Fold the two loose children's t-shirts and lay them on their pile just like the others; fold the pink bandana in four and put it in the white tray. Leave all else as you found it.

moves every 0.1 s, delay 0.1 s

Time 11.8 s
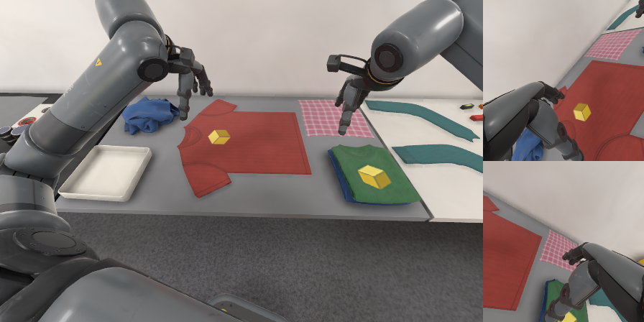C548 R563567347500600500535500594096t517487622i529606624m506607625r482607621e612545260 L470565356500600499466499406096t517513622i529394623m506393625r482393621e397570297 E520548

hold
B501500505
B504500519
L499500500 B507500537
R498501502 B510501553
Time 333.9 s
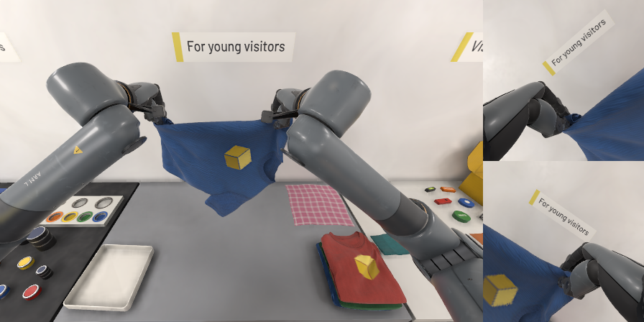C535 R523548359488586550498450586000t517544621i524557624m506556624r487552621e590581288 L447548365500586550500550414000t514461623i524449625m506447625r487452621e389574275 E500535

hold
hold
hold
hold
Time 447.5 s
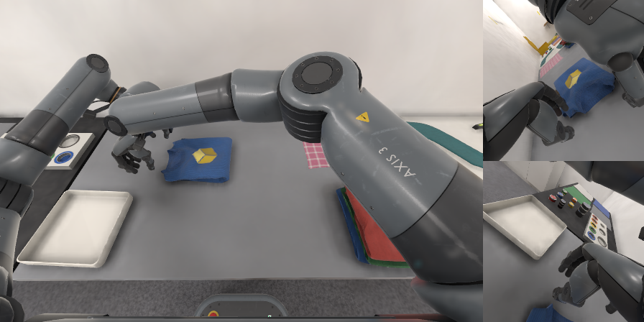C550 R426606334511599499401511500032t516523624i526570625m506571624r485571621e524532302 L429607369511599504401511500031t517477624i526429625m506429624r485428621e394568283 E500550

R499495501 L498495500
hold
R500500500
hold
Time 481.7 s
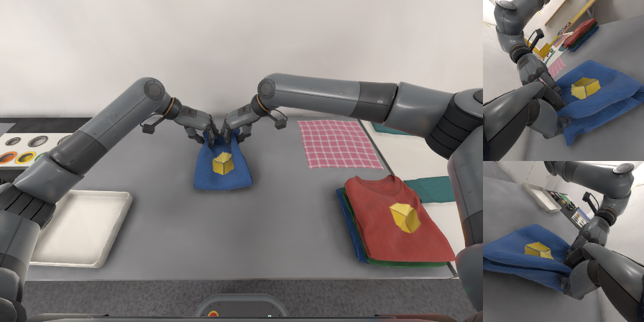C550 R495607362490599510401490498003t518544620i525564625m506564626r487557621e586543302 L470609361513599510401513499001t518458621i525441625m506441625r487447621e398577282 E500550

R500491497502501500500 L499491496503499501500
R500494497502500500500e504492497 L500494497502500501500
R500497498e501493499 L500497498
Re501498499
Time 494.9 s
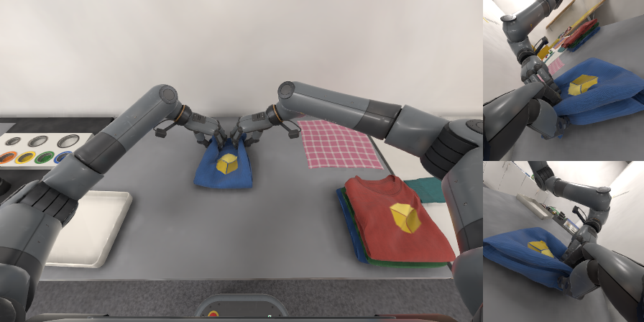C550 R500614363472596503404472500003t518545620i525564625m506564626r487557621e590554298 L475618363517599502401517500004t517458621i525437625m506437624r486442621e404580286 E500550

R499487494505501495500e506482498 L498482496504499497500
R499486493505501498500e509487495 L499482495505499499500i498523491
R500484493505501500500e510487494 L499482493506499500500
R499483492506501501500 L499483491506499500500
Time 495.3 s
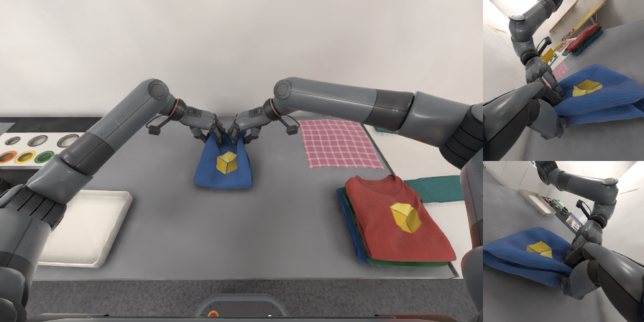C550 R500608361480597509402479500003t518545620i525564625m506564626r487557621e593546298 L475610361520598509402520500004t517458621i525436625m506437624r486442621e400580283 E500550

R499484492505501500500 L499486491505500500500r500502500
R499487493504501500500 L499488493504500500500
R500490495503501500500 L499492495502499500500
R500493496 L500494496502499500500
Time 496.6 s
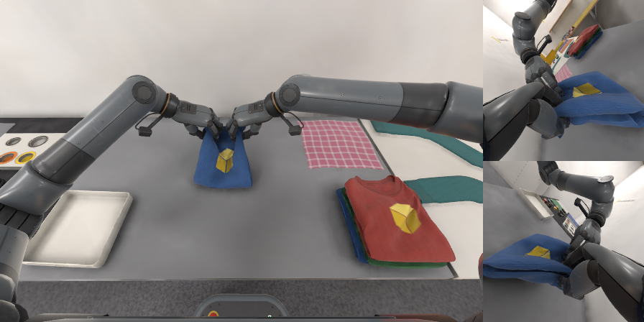C550 R499598356479596520402479500003t518545620i525564625m506564626r487557621e599538293 L474600356520596520402520500004t517458621i525436625m506437624r487442622e394578277 E500550

R499479484506501500500 L498478484506499499500
R500477483507502500500e510478486 L499475483507499500500
R500474483508502500500e509477485 L500473483508499500500
R500473484507501500500 L500472484508499500500
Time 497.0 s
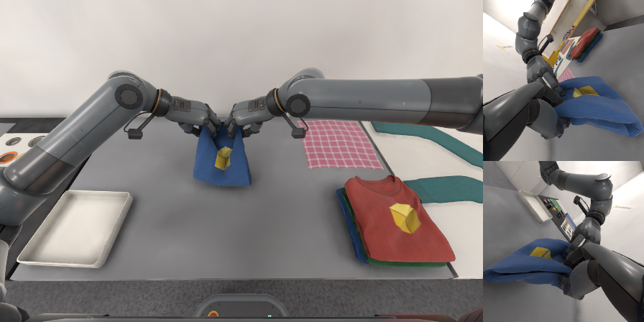C550 R499589350480593530402479500003t518545620i525564625m506564626r487557621e603530288 L474591349520594529402521500004t517458621i525436625m506437624r487442622e388576272 E500550

R503472486506501500500 L503471486506499500500
R507471488505501500500 L507470488505499500500
R511470489505501500500 L511469489505499500500
R515469489505501500500 L515469489505499499500
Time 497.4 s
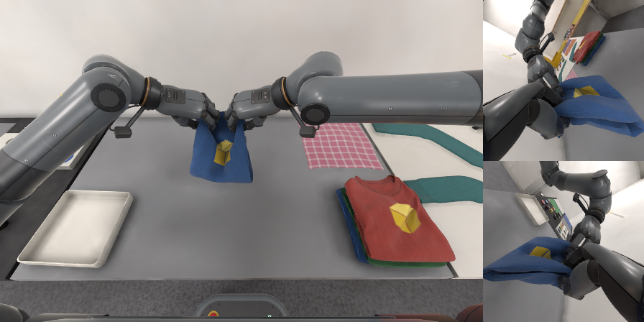C550 R500577344481590539402479500003t518545620i525564625m506564626r487557621e608524281 L475578344519590539402521500004t517458621i525436625m506437624r486442622e385573269 E500550

R517473491504501500500 L518474490505499499500
R518479494504501500500 L519479492505499500500
R519485498503498500500 L520485496503497500500
R521490500501495500500 L520489498501494500500
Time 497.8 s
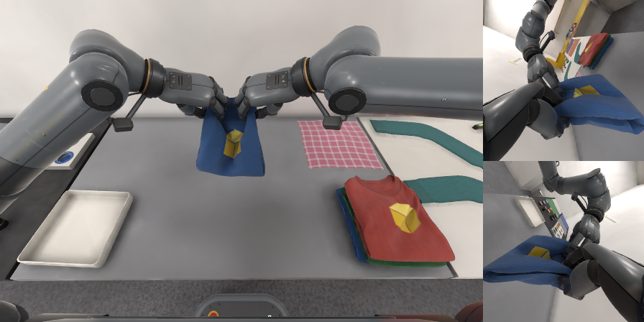C550 R507565340482587546402479500003t518545620i525564625m506564626r487557621e613520271 L482567340519587546402521500004t517458621i525436625m506437624r486442622e386569273 E500550

R522491501500493500500 L522491498500493500500
R523492501499493500500e505499488 L524492498500493499500
R524492501499493500500 L525492498500493499500
R525493501500493500500 L526493498500493500500
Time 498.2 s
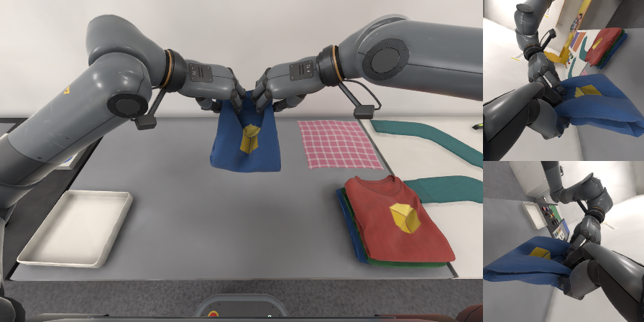C550 R517561340478586545403479491003t518545620i525564625m506564626r487557621e616520264 L492562339514586548403521491004t517458621i525436625m506437624r486442622e391567281 E500550

R527494502500493500500 L528493499500494500500
R529494503499493500500 L530494499500494500500
R531494504499493500500 L532495499500493500500
R532495505500493500500 L534495499501493500500
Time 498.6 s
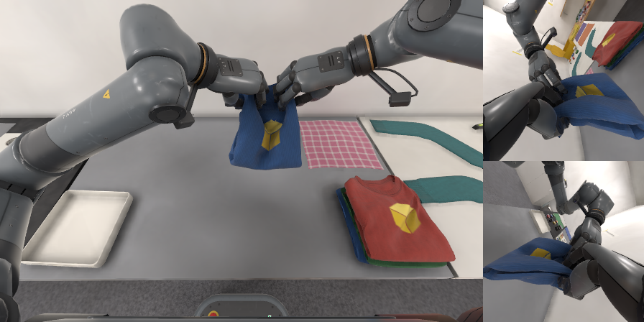C550 R528558341473586543404479481003t518545620i525564625m506564626r487557621e619521260 L504559339509587549404521481005t516458621i525437625m506437624r486442622e400565291 E500550

R534496506500493500500 L536495499501493499500m500511496
R535497507499493500500 L537496498500493499500
R536498508499493500500 L538497499500493500500
R536498509500493500500e499500503 L538498499500494500500t505473486
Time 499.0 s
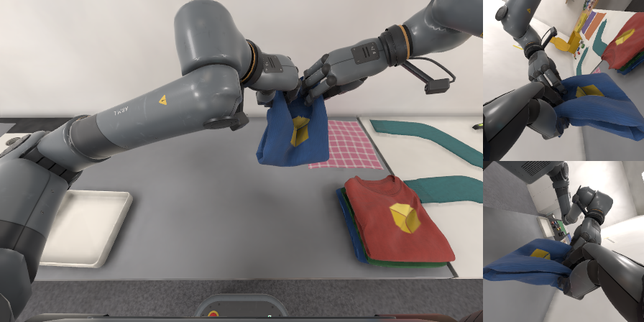C550 R543556343468586539407479471003t518545620i525564625m506564626r487557621e620523257 L519558338504587550407521471005t516458621i525437625m506437625r486442622e415562301 E500550

R533499509500494500500 L535498499500495500500
R528499509500495500500 L529498499500495499500
R521500507500496499500 L522499499501496499500i498523491r500502499
R515500505500497499500 L515500500
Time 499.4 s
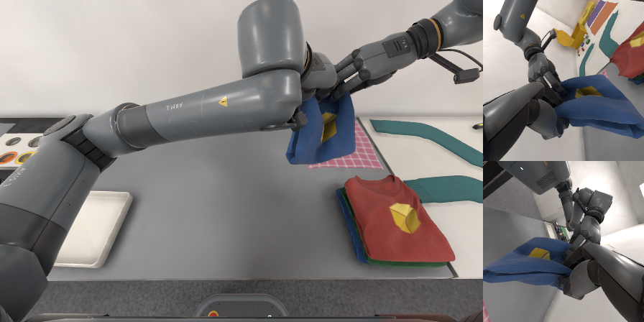C550 R557556347464586537410479462003t519545620i525564625m506564626r487557621e619523259 L534557338499587550410521462005t515458621i525437625m506437625r486442622e431558307 E500550

R507499502 L508500500500499500500t506472486
R501499501
hold
L499499500m500511495
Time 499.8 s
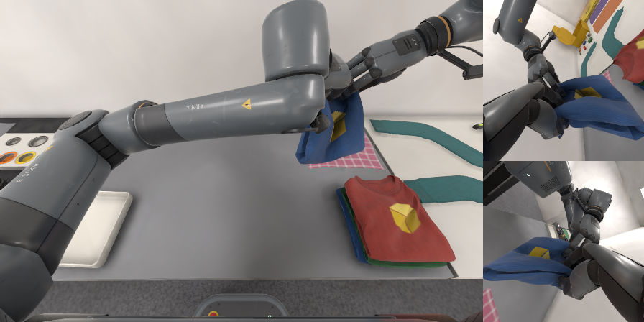C550 R561555348464586536411479460003t519545620i525564625m506564626r487557621e619524261 L539557338498586550411521460005t515459621i525438625m506437625r487443621e435557307 E500550

hold
hold
hold
hold
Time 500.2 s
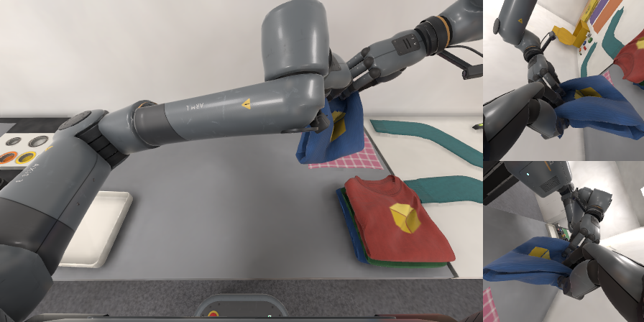C550 R561555349464586536411480460003t519545620i525564625m506564626r487557621e619524261 L538557338498586550411521460005t515459621i525438625m506437625r487443621e435557307 E500550

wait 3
B498500496
B493500485
B486500468
R502499496 B480501451
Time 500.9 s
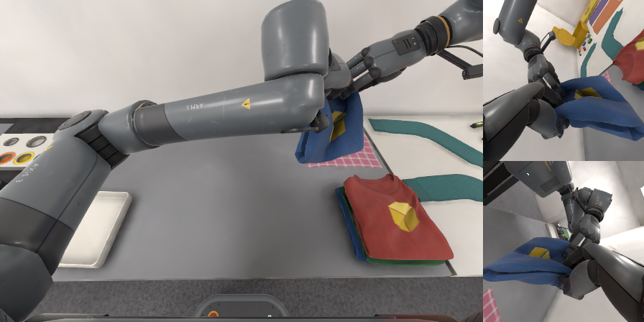C550 R561556348464587535411480460003t519545620i525564625m506564626r487557621e619524260 L538557338498587550411521460005t515459621i525438625m506437625r487443621e436556307 E500550

R504498495 L503498495i498523490 B474502439
B470502433
B469502432
B470502433
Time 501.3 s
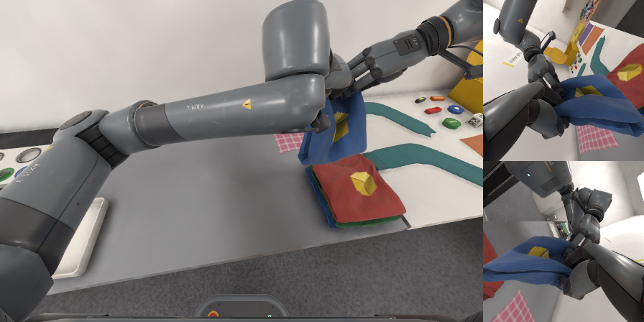C550 R562556348464586536411479460003t518545620i525564625m506564626r487557621e619524260 L539557338498587550411521460004t516458621i525437625m506437625r487443621e435557307 E500550

B472502437
B476501447
B481501460
B488501474
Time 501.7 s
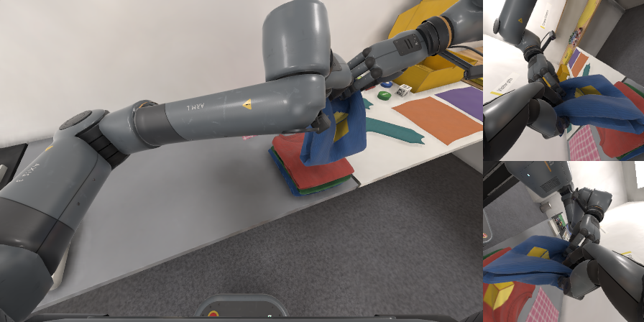C550 R562555348464586536411479460003t518545620i525564625m506564626r487557621e619524261 L539557338498586550411521460004t516458621i525437626m506437625r487443621e435557308 E500550

R497501502
R497501503499500500500 L497501503
hold
hold
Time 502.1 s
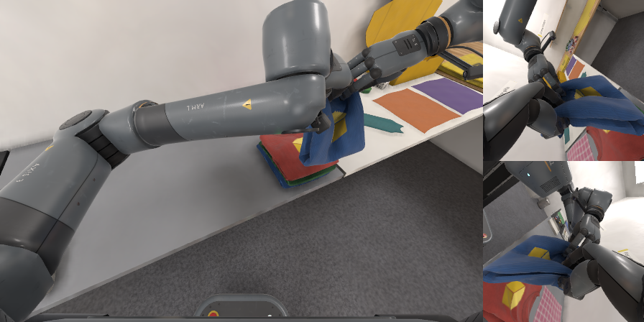C550 R561556348464586536411479460003t518545620i525564625m506564626r487557621e619524261 L538557338498586550411521460004t517458621i525437626m506437625r487443621e435557308 E500550

hold
hold
hold
hold
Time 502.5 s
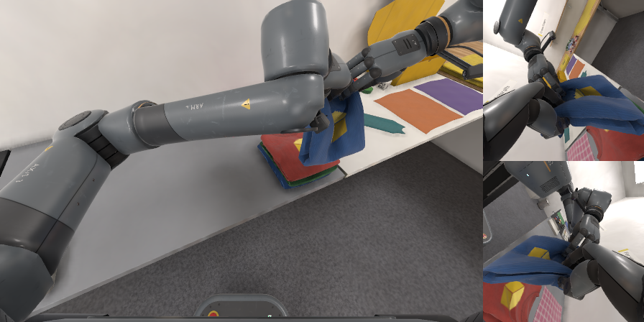C550 R561555348464586535411479460003t518545620i525564625m506564626r487557621e619524261 L538557338498586550411521460004t517458621i525437626m506437625r487443621e435557308 E500550

hold
hold
hold
hold
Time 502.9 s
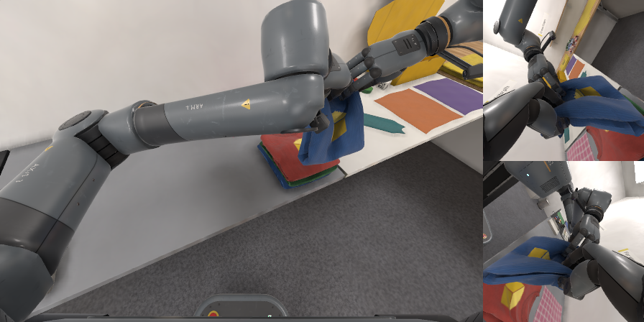C550 R561556348464586535411479460003t518545620i525564625m506564626r487557621e619524261 L538557338498586550411521460004t517458621i525437626m506437625r487443621e435557307 E500550

hold
hold
hold
hold
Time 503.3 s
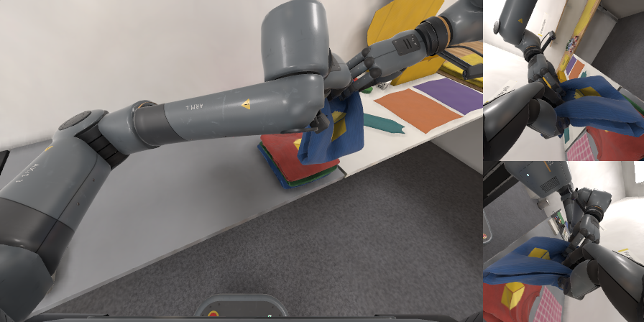C550 R561556348464586535411479460003t518545620i525564625m506564626r487557621e619524261 L538557338498586550411521460004t517458621i525437626m506437625r487443621e435557307 E500550

R499500500
L499500500
hold
hold
hold
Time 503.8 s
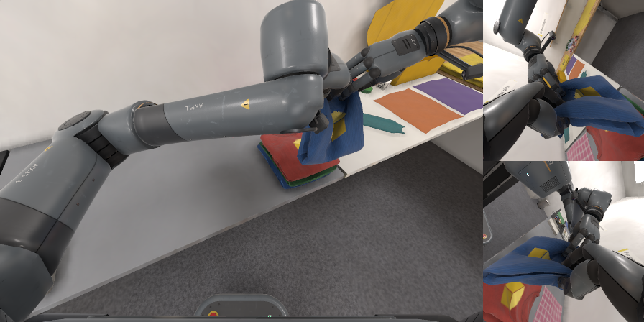C550 R561556348464586535411479460003t518545620i525564625m506564626r487557621e619524261 L538557338498586550411521460004t517458621i525437626m506437625r487443621e435557307 E500550

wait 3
R500502501 L500502501
R500505502 L500505502
R499509503 L499509503
R499512504 L499512504
R498515505 L499515505
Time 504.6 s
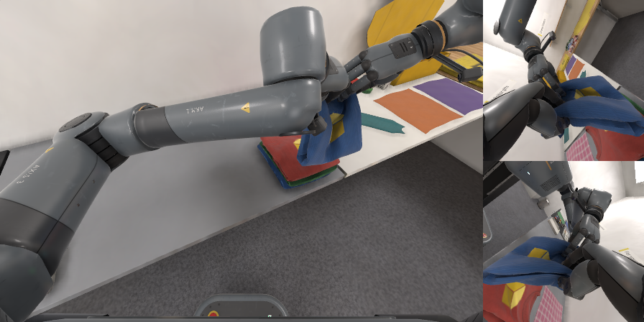C550 R561558349464586535411479460003t518545620i525564625m506564626r487557621e619525262 L538559339498586550411521460004t517458621i525437626m506437625r487443621e434558307 E500550

R498517506 L498518507
R498518507 L498519507
R498519507499500499500 L498519507
R497519507 L498519507499500499500
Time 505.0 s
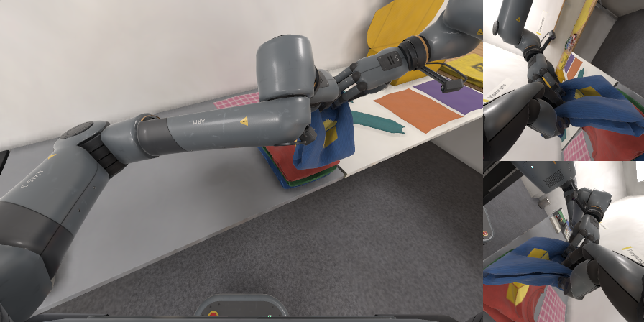C550 R560565352464586535411479460003t518545620i525564625m506564626r487557621e619527264 L537567342498586550411521460004t517458621i525437626m506437625r487443621e433562306 E500550

R497518507499499499500 L497518507498500499500
R498516506 L497515507
R498513505499500500500 L498513506499500499500
R498509504 L499509504
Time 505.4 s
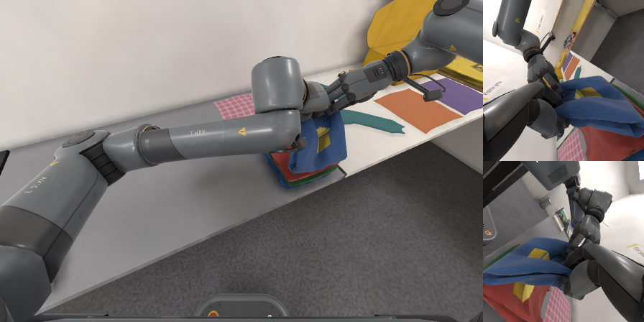C550 R559573355465588533411480460003t518545620i525564625m506564626r487557621e617530268 L537574345498587548411521460004t517458621i525437626m506437625r487443621e431566304 E500550

R499506503 L499506502
L499503501500501500500
R500501500499500499500
hold
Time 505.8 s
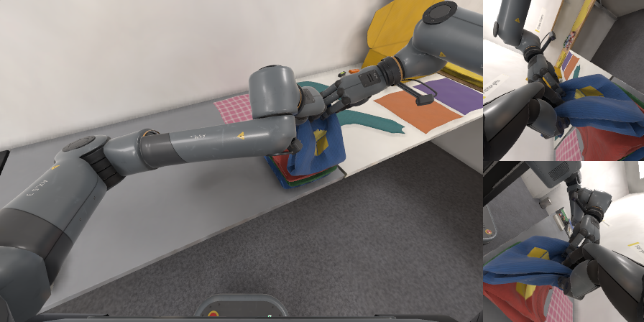C550 R559576356465588533411479460003t518545620i525564625m506564626r487557621e617531270 L536578346499588548411521460004t517458621i525437626m506437625r487443621e430568304 E500550

R500499500500500500500
R500499500
hold
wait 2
R499501501 L499501501499500499500
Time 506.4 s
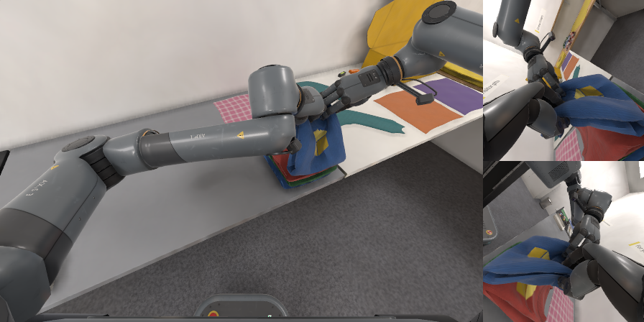C550 R559576357465588532411479460003t518545620i525564625m506564626r487557621e617531270 L536577346499588548411521460004t517458621i525437626m506437625r487443621e430568304 E500550

R497503503499499500500 L498503502499499499500
R496505505498498499500e494500511 L497505504498499499500
R496506507498497499500 L496507506497499499500
R495507509497497499500 L495508507497498499500
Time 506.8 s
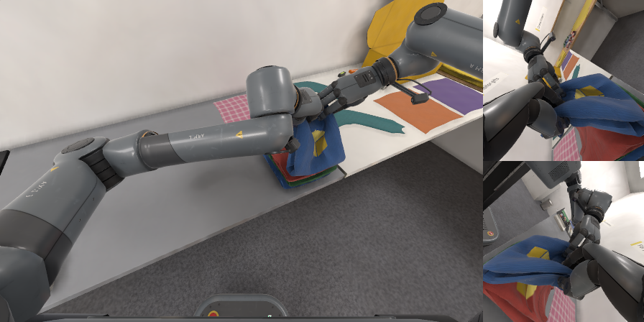C550 R558578358465589530411479458003t518545620i525564625m506564626r487557621e615531273 L535579347500589546411521459004t517458621i525437626m506437625r487443621e429569303 E500550

R494510510497497498500 L495510508497498498500
R494510511496497498500 L496511509496499498500
R495510511496498498500 L496511510495500498500
R495511511496499497500 L495511510495501498500
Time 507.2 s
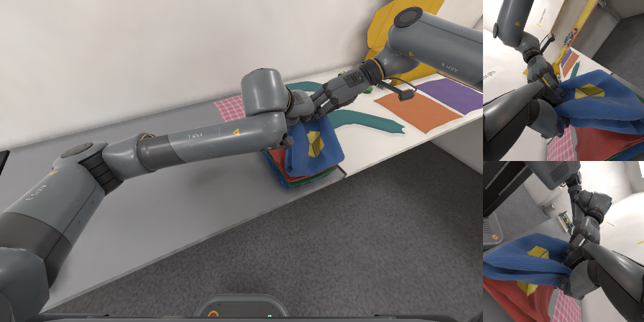C550 R555582363466591523413479456003t518545620i525564625m506564626r487557621e611534280 L534584351501591540413521455004t517458621i525437626m506437625r487443621e428571302 E500550

R495511510496499496500 L495511510496502498500r500502500
R495511510496500497500 L495511511495502498500
R496511510496500497500 L495511511495502498500
R496512510496500497500 L495512511495502498500
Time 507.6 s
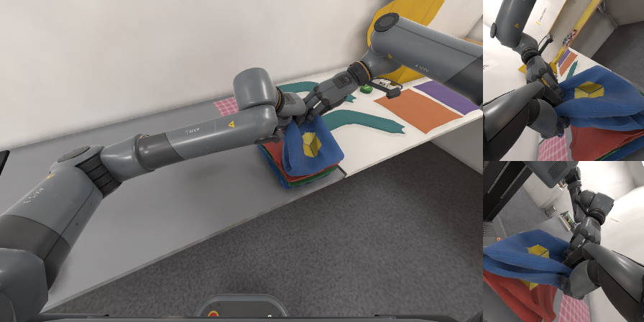C550 R554587367470594517412480456003t518545620i525564625m506564626r487557621e605537287 L532589355504594533412520456004t517458621i525437626m506437625r487444622e426572301 E500550

R496511510495499497500 L495512510495501498500
R496511509495499496500 L495512510494501497500
R496512509494500496500 L495512510494502497500
R496513509494500496500 L495512509493503497500
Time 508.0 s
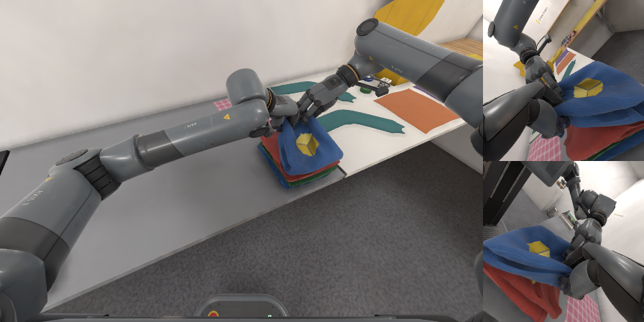C550 R552592371475596509412481457003t518545620i525564625m506564626r487557621e597540294 L530594359508596525412519456004t517458621i525437626m506437625r487444622e425573300 E500550

R496512509494499496500 L496512509493502498500
R497510508495499496500 L496511508494502498500
R498509506496500497500 L497509506495502498500
R499507504497500497500 L498507504497501498500
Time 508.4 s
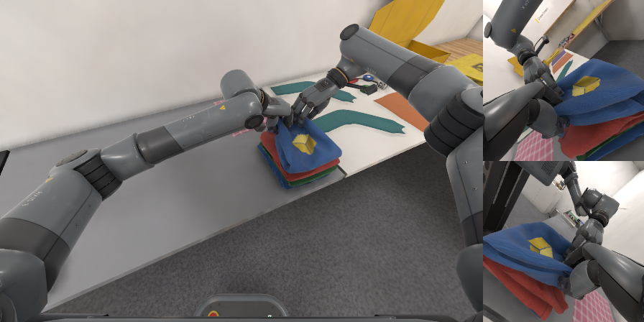C550 R551598374480598501411482458003t518545620i525564625m506564626r487557621e586543301 L528599363512598515411518458004t517458621i525437626m506437625r487444622e425573300 E500550

R499504502498500498500 L499504503498501499500
R499502501499500499500 L499502502
hold
L500500499
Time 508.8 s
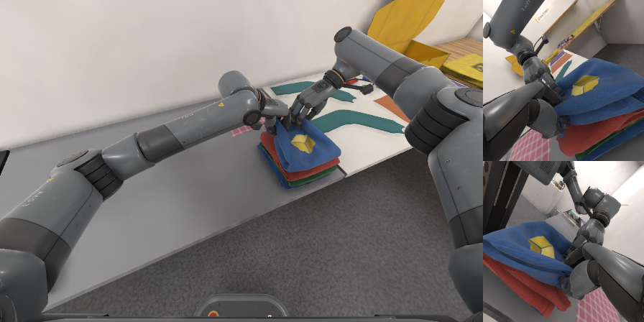C550 R551600375482598498411483458003t518545620i525564625m506564626r487557621e580544304 L528601364514598512411518458004t517458621i525437626m506437625r487444622e426574300 E500550

hold
hold
hold
R501502499500500499500 L500502499499500500500
R501504497500500498500e503497499 L501504498497501501500e500501499
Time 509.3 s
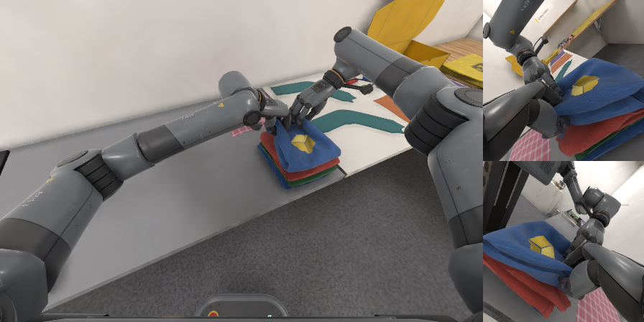C550 R551600375482598498411483458003t518545620i525564625m506564626r487557621e580544304 L528601364514598512411518458004t517458621i525437626m506437625r487444622e425574300 E500550

R501505496499501498500 L501504497497502501500e502495503
R501503497499501497500t503521489i498479492m500486494 L501503498497502502500t504475487i498522491m500511496
R502502499500501497500t502518492i498481493m500487495 L499502499497501502500t503481492i498518494m500508497
R502500500501502498500t502516493i499482494m500488495 L499501498t502484493i499517494
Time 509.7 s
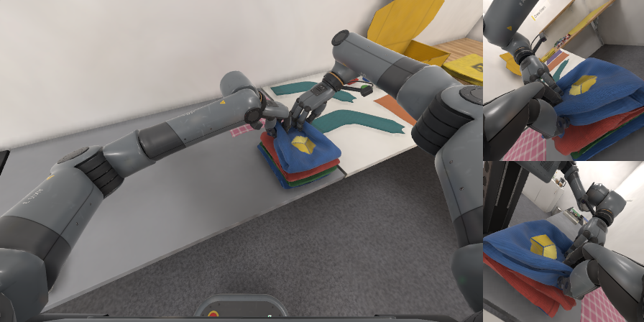C550 R551602374486599497410486459003t518544620i525564625m506564626r487557621e582543304 L528603363511599507410513459004t517458621i525437626m506437625r487444622e426572301 E500550

R502500500501502499500t501510496i499486495m500490496r500500499 L499499499499500501500t501489496i499513496m500506498r500499499
R502500500501502499500t500497501i499494498m500495498r500504500 L498499499499500502500t500501500i499506498m500503499r500496499
R502500501t499487503i500500499m500500499r499507500 L498500498t500511502i500499499m500498500r499492500
R502499501501501499500t499487503m500499499 L497500498499500501500t500509502i500501499m500501500r500495500
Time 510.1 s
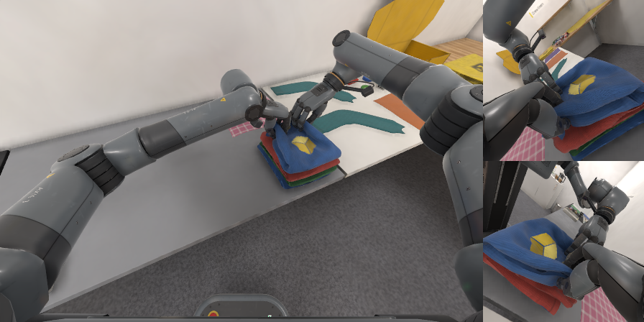C550 R552602374488599499408488462006t518540621i525563625m506563626r486559621e584542302 L527603362510599505409511459007t517461622i525437625m506437625r486442621e427571302 E500550

R502499501501502498500t499484502i501506500m500505499r499507500 L497500499499500501500t500514501i501495499m500495500r499492500
R503499501501502498500t499493501i500503500m500502499r500502500 L497499499499500502500t500506500i500499499m500499499r500498500
R503500501501502499500t500493500i501507500m500508499r499506500 L496499498t500507500i501493500m500494500r499493500
R503500501501502499500t500500499i500501500m500503500r500502500 L496500498499500501500t500501500i500497500m500498500r500498500
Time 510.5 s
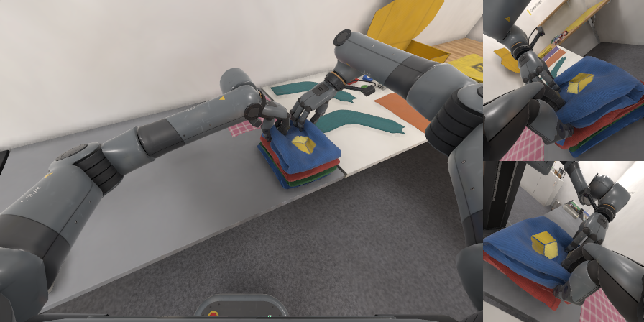C550 R553601375490600500407491464025t517526624i525567624m506566624r486566621e585542302 L526603362507600504409508459023t517474624i525434624m506435624r486434621e426571302 E500550

R503500501t500495499i501506500m500507500r499507500 L496500499499500501500t500505500i501492500m500493500r499493500
R503499502501501498500t500498500i500501500m500501500r500503500 L496499498499500502500t500501500i500498500m500498500r500498500
R504499502501502498500t500493500i501507500m500506500r499507500 L495499498t500507500i501494500m500493500r499493500
R505499502501502499500i500504500 L494500497499500501500
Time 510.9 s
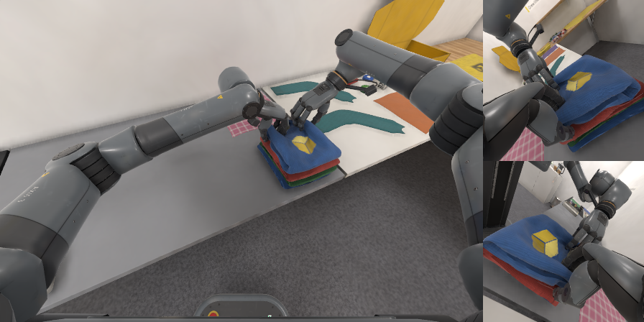C550 R555601376492600502406493466033t517522623i526572625m506572624r485572621e586541301 L524603361505600503409506459032t517477624i526427625m506429625r485429621e425570302 E500550

R508500503501503500500i500504500 L492500496m500495500
R510500503501504500500 L489499495i500498500
R511500504500505499500 L486499494
R512499504500504499500i500499500 L485500493
